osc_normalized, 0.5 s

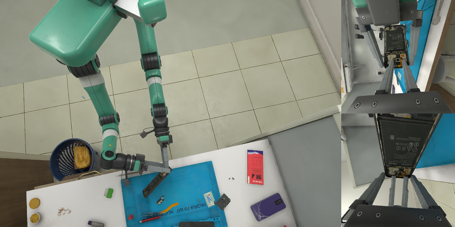R 471 -385 98, 88 36 -31, -36 9 -93, 74. L 471 -376 94, 58 -76 -28, -35 8 -93, 23. Base. Camera 494 -365 1021, -13 22 -97, 86 50 -1

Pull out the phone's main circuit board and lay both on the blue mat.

[0.000, 0.000, 0.000, 0.000, 0.000, 0.000, -0.61, -0.063, 0.028, 0.031, 0.000, 0.000, 0.000, 1.00, 0.000, 0.000, 0.000]
